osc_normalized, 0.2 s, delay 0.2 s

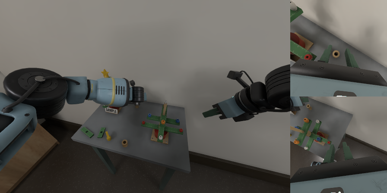R 464 -253 1014, 46 19 -87, 39 -92 0, 26. L 718 56 872, 69 9 -71, 12 -99 0, 43. Base. Head 0 38. Camera 209 0 1299, 78 0 -62, 0 -100 0

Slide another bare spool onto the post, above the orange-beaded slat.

[0.000, 0.000, 0.000, 0.000, 0.000, 0.000, 0.52, 0.000, 0.000, 0.000, 0.000, 0.000, 0.000, 0.22, 0.000, 0.000, 0.000, 0.000, 0.000]
